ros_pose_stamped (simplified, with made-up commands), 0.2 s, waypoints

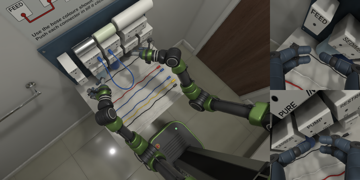R 753 -65 241, 78 1 -63, -28 -89 -36, 16, tips 0 -17 130, 12 16 131, -12 16 131. L 748 245 200, 76 5 -64, 36 -86 36, 15, tips 0 17 129, 12 -16 131, -12 -15 131. Base. Camera 417 254 991, 20 -20 -96, -65 -76 2
right_pose: {position: {x: 0.7529, y: -0.0646, z: 0.2412}, orientation: {x: -0.877, y: 0.212, z: -0.417, w: 0.106}}
right_gripper: {position: 0.0156}
right_thumb: {thumb_x: 0.0000, thumb_y: -0.0167, thumb_z: 0.1295}
right_index: {index_x: 0.0115, index_y: 0.0161, index_z: 0.1310}
right_middle: {middle_x: -0.0115, middle_y: 0.0159, middle_z: 0.1310}
left_pose: {position: {x: 0.7483, y: 0.2454, z: 0.1999}, orientation: {x: 0.871, y: 0.252, z: 0.412, w: 0.090}}
left_gripper: {position: 0.0152}
left_thumb: {thumb_x: 0.0000, thumb_y: 0.0167, thumb_z: 0.1292}
left_index: {index_x: 0.0115, index_y: -0.0157, index_z: 0.1308}
left_middle: {middle_x: -0.0115, middle_y: -0.0155, middle_z: 0.1308}
base: {forward: 0.0000, left: 0.0000, turn_left: 0.000}

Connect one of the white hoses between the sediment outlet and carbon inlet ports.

right_pose: {position: {x: 0.7345, y: -0.1015, z: 0.1712}, orientation: {x: -0.880, y: 0.273, z: -0.387, w: -0.029}}
right_gripper: {position: 0.0154}
right_thumb: {thumb_x: 0.0000, thumb_y: -0.0167, thumb_z: 0.1296}
right_index: {index_x: 0.0115, index_y: 0.0165, index_z: 0.1312}
right_middle: {middle_x: -0.0115, middle_y: 0.0163, middle_z: 0.1311}
left_pose: {position: {x: 0.7277, y: 0.2367, z: 0.1199}, orientation: {x: 0.855, y: 0.331, z: 0.396, w: -0.060}}
left_gripper: {position: 0.0156}
left_thumb: {thumb_x: 0.0000, thumb_y: 0.0173, thumb_z: 0.1301}
left_index: {index_x: 0.0115, index_y: -0.0158, index_z: 0.1307}
left_middle: {middle_x: -0.0115, middle_y: -0.0158, middle_z: 0.1309}
base: {forward: -0.0003, left: 0.0001, turn_left: 0.000}
